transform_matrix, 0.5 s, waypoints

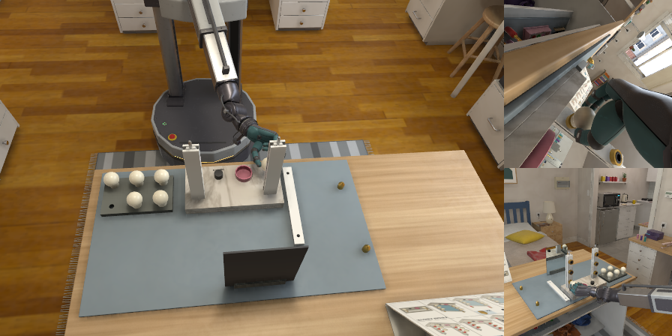R 804 270 89, 100 -1 5, 2 100 -6, 37, tips 15 17 122, 24 68 123, 6 69 123, -8 31 76, -18 32 68. Base. Camera 1414 148 973, -56 6 -83, 4 100 5
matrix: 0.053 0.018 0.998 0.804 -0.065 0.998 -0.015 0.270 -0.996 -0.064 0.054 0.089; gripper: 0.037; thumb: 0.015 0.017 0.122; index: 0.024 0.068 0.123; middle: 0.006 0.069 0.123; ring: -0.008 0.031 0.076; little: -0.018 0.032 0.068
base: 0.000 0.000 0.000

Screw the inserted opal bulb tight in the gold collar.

matrix: 0.016 0.032 0.999 0.804 0.750 0.660 -0.033 0.270 -0.661 0.750 -0.014 0.092; gripper: 0.021; thumb: 0.018 0.050 0.111; index: 0.022 0.052 0.119; middle: 0.006 0.052 0.117; ring: -0.008 0.029 0.069; little: -0.016 0.030 0.060
